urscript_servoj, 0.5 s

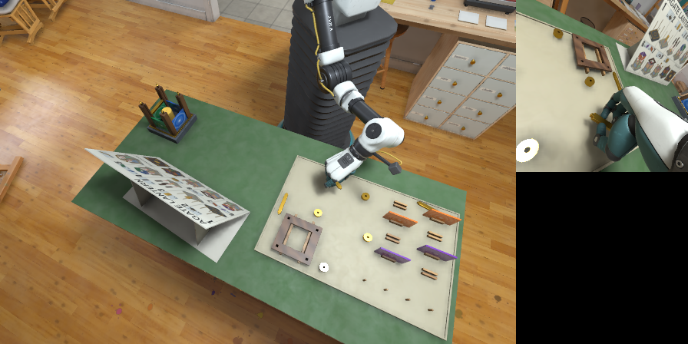R joints 35 1 67 -36 -96 81, 545 -340 50, 0 1 -100, 6 -100 -1, 2, tips 17 35 106, 18 58 107, 6 45 62, -10 42 56, -22 42 51. Torso joints 352. Base. Camera 789 -694 823, -45 16 -88, 40 92 -4
servoj([0.6194, 0.0108, 1.1732, -0.6366, -1.6839, 1.4066])
rq_move(250)
set_thumb([0.017, 0.035, 0.106])
set_index([0.018, 0.058, 0.107])
set_middle([0.006, 0.045, 0.062])
set_ring([-0.010, 0.042, 0.056])
set_little([-0.022, 0.042, 0.051])
set_torso([0.352])
set_base([0.000, 0.000, 0.0000])

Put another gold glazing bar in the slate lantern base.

servoj([0.6359, 0.0118, 1.2059, -0.6404, -1.7245, 1.3760])
rq_move(255)
set_thumb([0.018, 0.041, 0.103])
set_index([0.020, 0.051, 0.104])
set_middle([0.006, 0.044, 0.063])
set_ring([-0.010, 0.043, 0.055])
set_base([0.000, 0.000, -0.0010])
